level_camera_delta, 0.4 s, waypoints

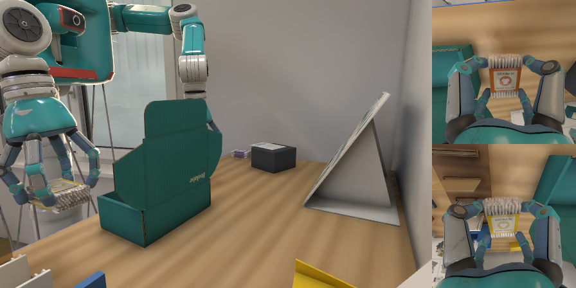R -228 131 352, 16 99 -4, 95 -14 28, 73, tips 0 -47 123, 41 0 123, 0 40 123, -44 0 123. L -51 156 706, 2 99 11, -15 -11 98, 77, tips 0 47 123, 41 0 123, 0 -43 123, -44 0 123. Base. Camera 1057, 0 20 98, 100 2 0

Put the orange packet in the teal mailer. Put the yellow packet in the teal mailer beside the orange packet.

R493500506500500501485t500506500i490501499m498488498r514501498 L436510372496494497485t500495500i490500498m497512498r514500498
